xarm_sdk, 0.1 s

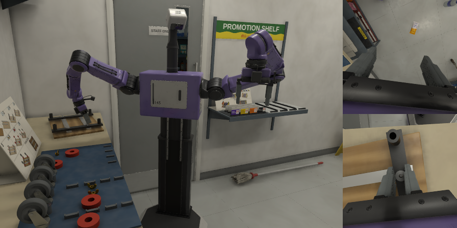R 8 -566 68, -22 25 -94, 75 66 0, 22. L 437 392 357, 0 0 -100, 0 100 0, 94. Base. Camera 1355 276 550, -94 -20 -27, -21 98 2
right.set_servo_cartesian([8.0, -566.2, 67.6, -179.9, -19.6, 131.6])
right.set_gripper_position(199)
left.set_servo_cartesian([436.7, 391.6, 357.2, -180.0, 0.0, 180.0])
left.set_gripper_position(850)
base.move(0.0, 0.0, 0.0)

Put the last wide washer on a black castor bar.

right.set_servo_cartesian([8.0, -566.2, 61.5, -180.0, -19.6, 131.6])
right.set_gripper_position(183)
left.set_servo_cartesian([436.8, 391.5, 357.1, -180.0, 0.1, 180.0])
base.move(0.1, 0.0, 0.0)
